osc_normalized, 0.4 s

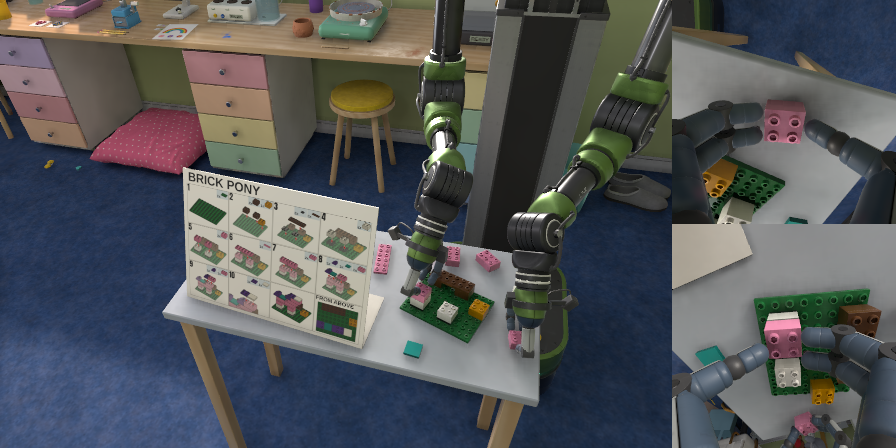R 518 -180 57, 0 -1 -100, -94 33 0, 26, tips 0 -21 128, 12 22 130, -12 21 130. L 564 23 9, 0 0 -100, 99 16 0, 34, tips 0 26 130, 12 -25 130, -12 -25 131. Base. Camera 1244 -96 848, -72 -26 -65, -30 95 -5

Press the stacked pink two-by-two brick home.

[0.005, -0.002, 0.012, 0.008, -0.009, -0.014, 0.75, 0.000, 0.007, 0.021, 0.000, -0.015, 0.010, 0.000, -0.027, 0.008, 0.002, 0.006, -0.005, 0.000, 0.000, 0.000, 0.79, 0.000, -0.019, 0.000, 0.000, 0.016, 0.000, 0.000, 0.016, 0.000, 0.000, 0.000, 0.000]
